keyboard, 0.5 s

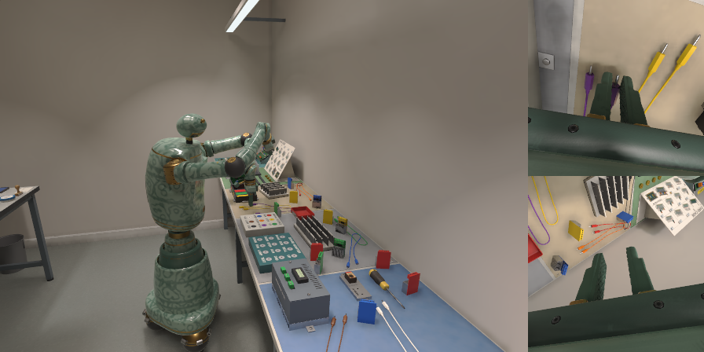R 26 359 1716, 17 67 72, -37 -64 68, 27. L -84 671 1708, 1 100 0, -25 0 97, 11. Base. Camera 730, 0 28 96, 100 1 0

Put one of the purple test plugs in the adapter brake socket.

L> d53 r114 w36 k9 e20 l7 x11
